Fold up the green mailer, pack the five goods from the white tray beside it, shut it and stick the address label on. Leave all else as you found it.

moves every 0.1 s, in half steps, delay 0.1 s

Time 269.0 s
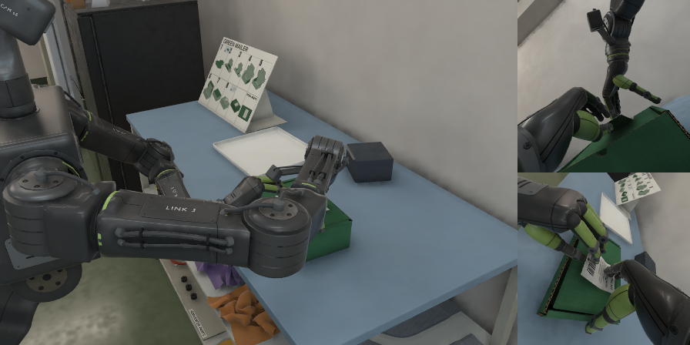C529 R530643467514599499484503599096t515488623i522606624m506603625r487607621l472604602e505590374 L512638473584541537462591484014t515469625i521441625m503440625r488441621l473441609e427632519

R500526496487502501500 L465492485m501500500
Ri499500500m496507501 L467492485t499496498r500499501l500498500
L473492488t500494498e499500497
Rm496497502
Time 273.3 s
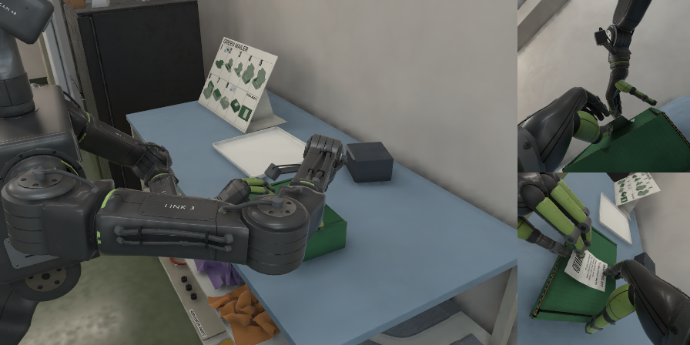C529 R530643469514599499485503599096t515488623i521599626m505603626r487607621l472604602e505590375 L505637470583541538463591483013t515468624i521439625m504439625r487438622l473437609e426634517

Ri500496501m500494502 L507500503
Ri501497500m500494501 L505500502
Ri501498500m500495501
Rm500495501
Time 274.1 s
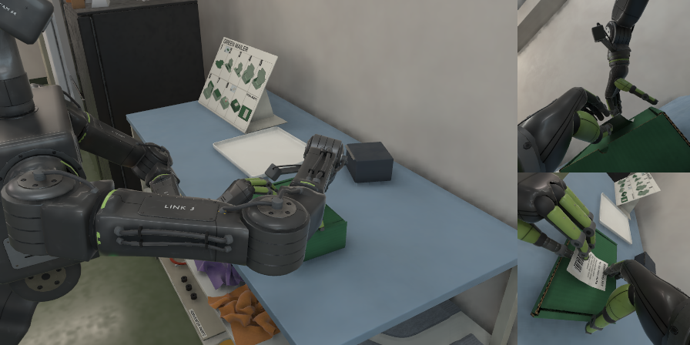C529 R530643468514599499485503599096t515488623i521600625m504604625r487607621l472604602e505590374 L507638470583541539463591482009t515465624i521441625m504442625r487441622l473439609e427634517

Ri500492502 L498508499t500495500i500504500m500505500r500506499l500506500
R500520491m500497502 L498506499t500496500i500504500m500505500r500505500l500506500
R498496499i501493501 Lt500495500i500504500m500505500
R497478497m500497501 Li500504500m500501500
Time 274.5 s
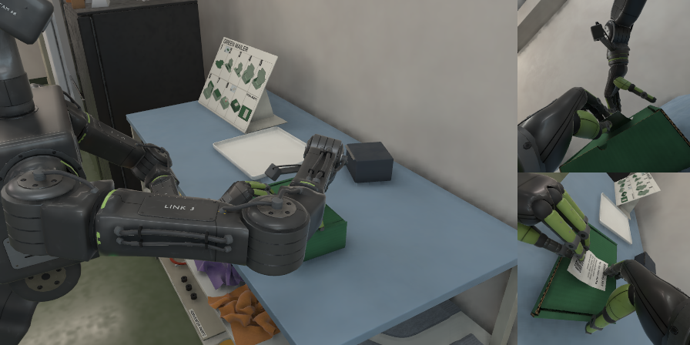C529 R530643468514599498485504599096t515488623i521599626m504605626r487607621l472604602e505590374 L506639470583541539463591483000t515461625i521445625m504446626r487448622l472445610e426635517

R500478470i500496501m500498500 Lt500495498i499501499r500503500l500503500
R501484439496498498500i500507499m500503499 Lt501491496i499503498m500503497
R501492424498496499500i500511498m500504499 Lt501490496
R501498428i500511497 Li500504499m500505498r500502499
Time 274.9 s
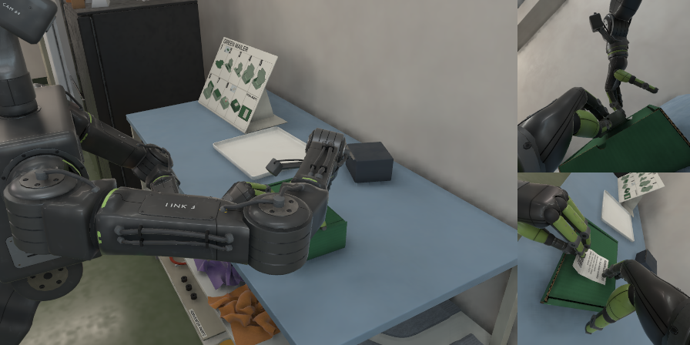C529 R530640460514599494484508598096t515488623i521597627m504604626r487607621l472604602e504588366 L507639470583541539463591482000t515459624i521446625m504446626r487451622l472449610e426635517

R503508444499498502500m500502499 Lt501492498m500504499
R501516463
R499522482
R498524495e499504497
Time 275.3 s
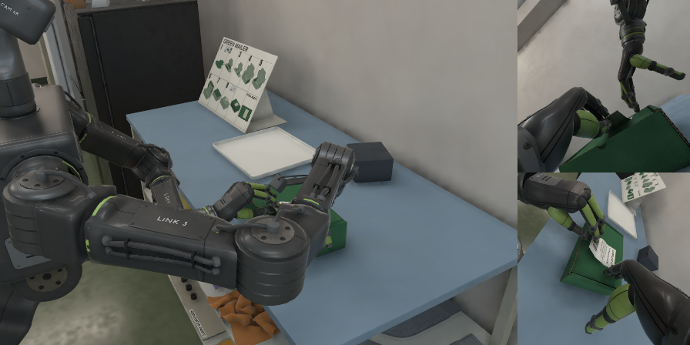C529 R531642449513599494483508598096t515488623i521602625m504606625r487607621l472604602e503590359 L507639470583541539463591483000t515459624i521447625m504447626r487452621l473450610e426635517

R498524499
R498526499i500505499
Ri500505498
Ri500506498
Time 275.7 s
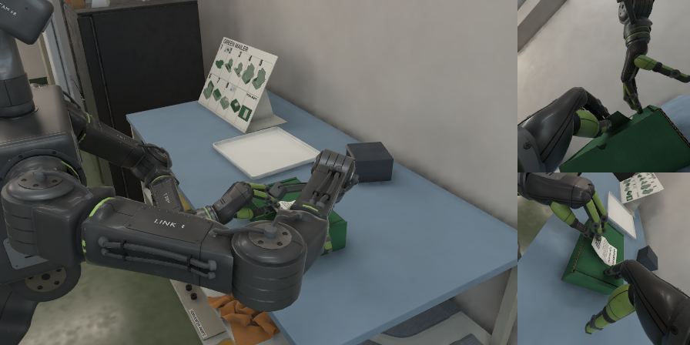C529 R531643449514599497483505598096t515488623i521602625m504605624r487607621l472604602e502590358 L506639470583541539463591483000t515459624i521447625m504447626r487452621l473450610e426635517

R496522498491500500500m499502502
Ri500501500
Ri500498501
R499522497m499503502
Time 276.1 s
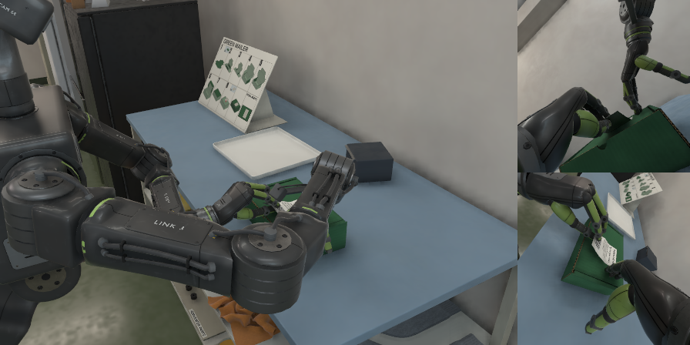C529 R531643449514599498483504598096t515488623i521608623m504605624r487607621l472604602e502590358 L506639470583541539463591483000t515459624i521447625m504447626r487452621l473450610e426635517

hold
L500498504
hold
R498524499m499504502
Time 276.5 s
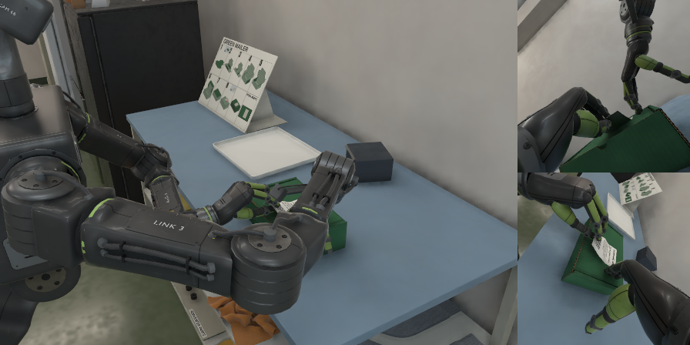C529 R531643449514599498483504598096t515488623i521606624m504605625r487607621l472604602e502590358 L507639470583541539463591483000t515459624i521447625m504447626r487452621l473450610e426635517

hold
hold
R498526499488500501500
Rm499505500 L500498504
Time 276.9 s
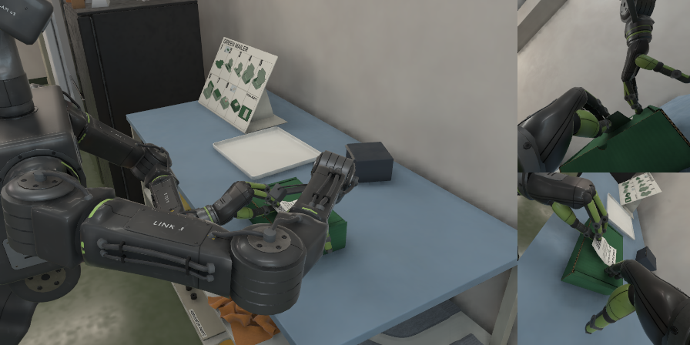C529 R531643449514599499482504598096t515488623i521606624m504605626r487607621l472604602e502590358 L506639470583541539463591483000t515459624i521447625m504447626r487452621l473450610e426635517

R498526499 L505494504
L508492506
Rm500505500 L508492506
Rm500505500 L508492506
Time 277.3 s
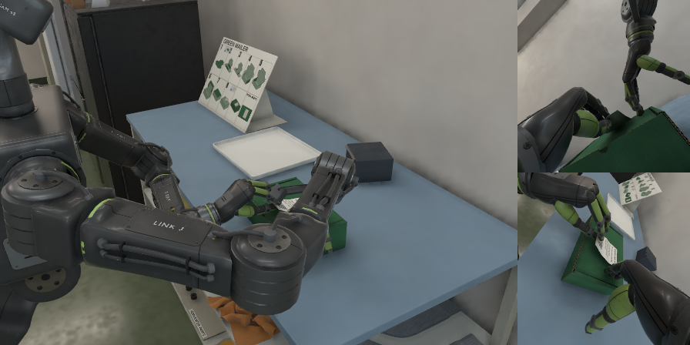C529 R531643449514599499482504598096t515488623i521606624m504606626r487607621l472604602e502590358 L508637471583541539463591483000t515459624i521447625m504447626r487452621l473450610e426634517

Rm500505500 L508490506
L508490506
Rm500505500 L506490505
L506492505e509490504
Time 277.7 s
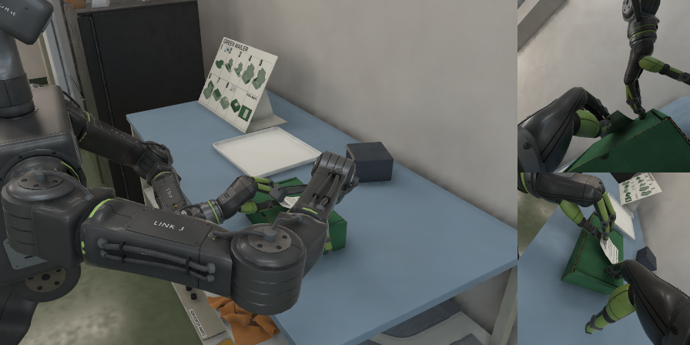C529 R531643449514599498483504598096t515488623i521606624m504606625r487607621l472604602e502590358 L509635471583541539463591483000t515459624i521447625m504447626r487452621l473450610e427633518

Rm500506501 L508492506
L508492506
Rm501506501 L508490506
L506490505
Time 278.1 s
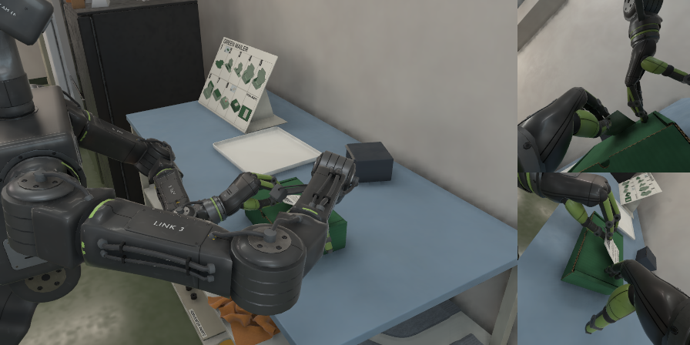C529 R531643449514599498483504598096t515488623i521606624m504606625r487607621l472604602e502590358 L510634472583541539463591483000t515459624i521447625m504447626r487452621l473450610e428632518

L506492505
L508492506
L508492506t500493497i499505498
L508492506
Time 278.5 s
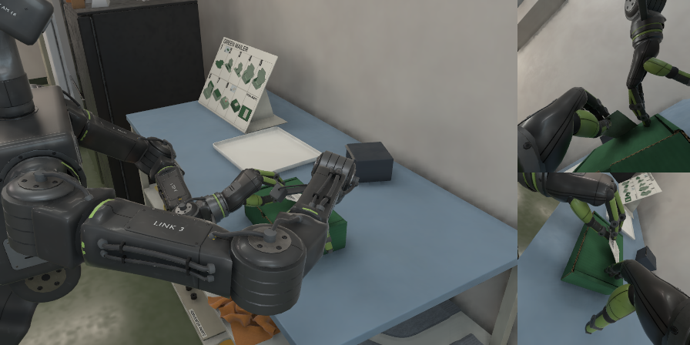C529 R531643449514599498483504598096t515488623i521606624m504606625r487607621l472604602e502590358 L512632473583541539463591483000t515459624i521447625m504447626r487452621l473450610e429630519

L508492508
L508492508
L506492505
L506490505
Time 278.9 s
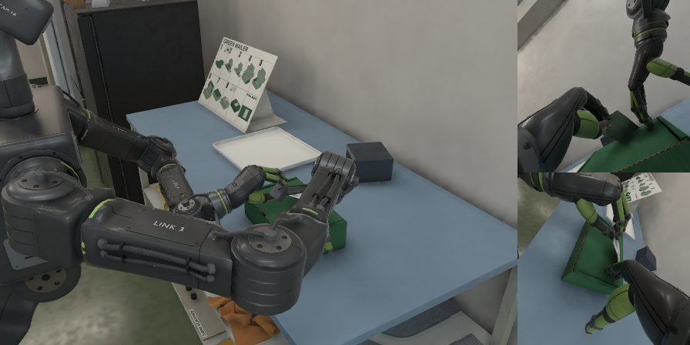C529 R531643449514599498483504598096t515488623i521606624m504606625r487607621l472604602e502590358 L514630474583541539463591483000t515459624i520447625m504448626r487452621l473450610e430630519

Rm500506500 L506490505
L508492506
L506492505
L506490505
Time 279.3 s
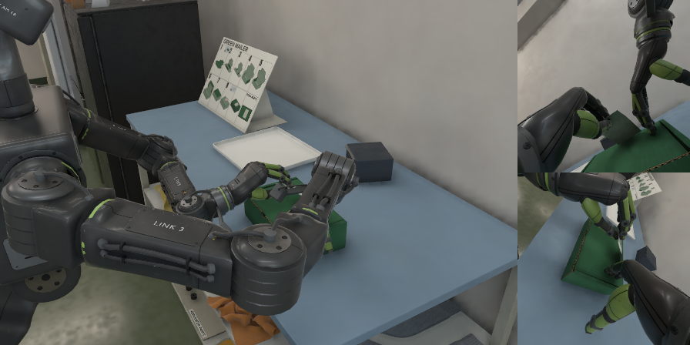C529 R531643449514599498483504598096t515488623i521606624m504606625r487607621l472604602e502590358 L515628474583541539463591483000t515459624i520447625m504448626r487452621l473450610e430629520

L505490504
Rm501506500 L505490504
L505488504
L505488504
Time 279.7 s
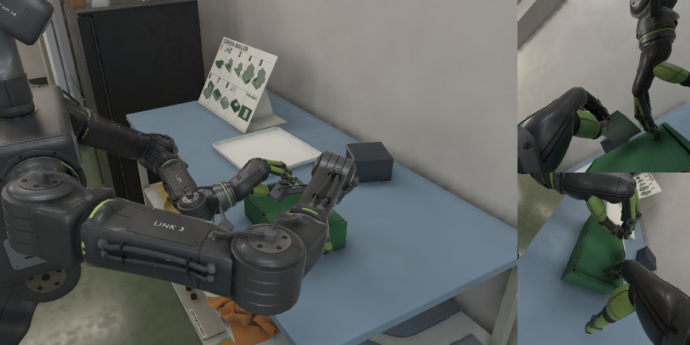C529 R531643449514599498483504598096t515488623i521606624m504606625r487607621l472604602e502590358 L516626475583541539463591483000t515459624i520447625m504448626r487452621l473450610e431628520

L503488503
Rm500506500 L503490503
L503490503e507490503
L503488503
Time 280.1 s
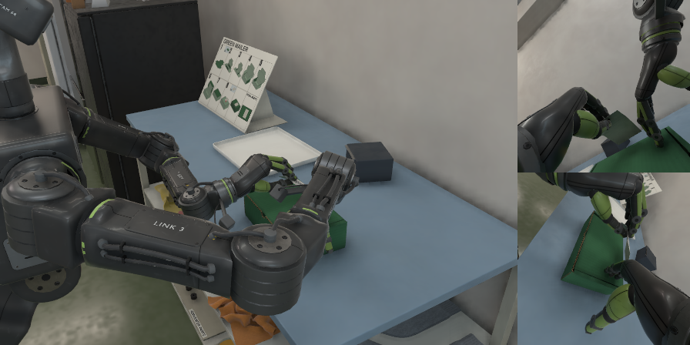C529 R531643449514599498483504598096t515488623i521606624m504606625r487607621l472604602e502590358 L517624475583541539463591483000t515459624i520447625m504448626r487452621l473450610e432626520

L501488503
L500488504t499493498
L500488504
L501488503
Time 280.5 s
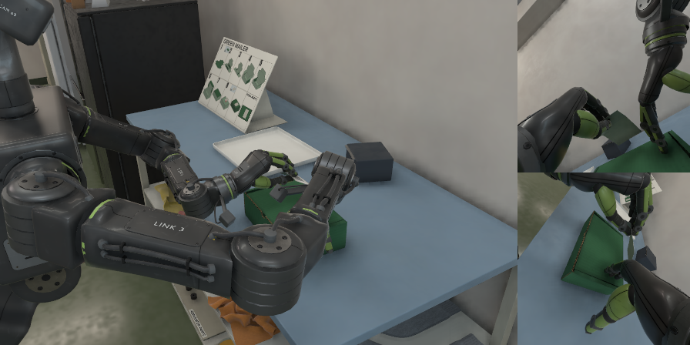C529 R531643449514599498483504598096t515488623i521606624m504607625r487607621l472604602e502590358 L517621475583541539463591483000t514459624i520447625m504448626r487452621l473450610e433625521

L501488503
L501490503
hold
hold
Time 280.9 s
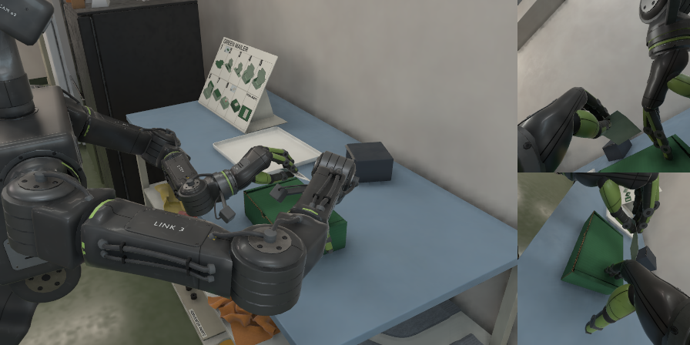C529 R531643449514599498483504598096t515488623i521606624m504607625r487607621l472604602e502590358 L517619475583541539463591483000t514459624i520447625m504448626r487452621l473450610e433625521

hold
L496514500
Rm501506501 L495530498
L493538497500498500500
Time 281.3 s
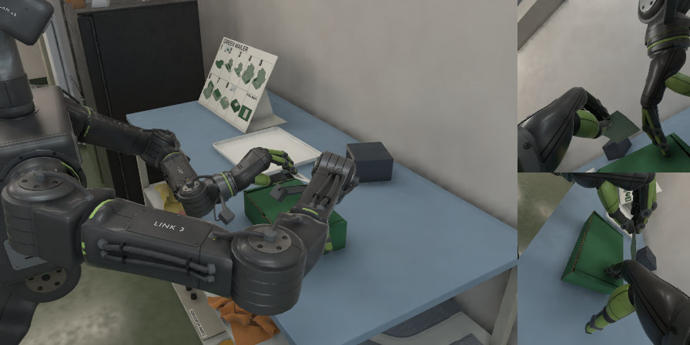C529 R531643449514599498483504598096t515488623i521606624m504607625r487607621l472604602e502590358 L516622475583541539463591483000t514459624i520447625m504448626r487452621l473450610e432626520

L493536497e495512491
L490534498
R496520500 L488532497
R495498502 L485532495
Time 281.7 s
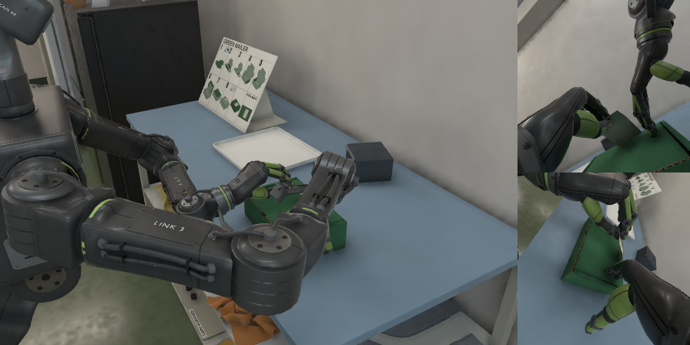C529 R531643449514599498483504598096t515488623i521606624m504606626r487607621l472604602e502590358 L515629474583540539464591482000t514459624i520447625m504448626r487452621l473450610e431628519

R495474511 L484532493
R498468543 L483532495
R503472571496498498500m500496499 L483530495
R504484585m499495499 L486524496e496506494
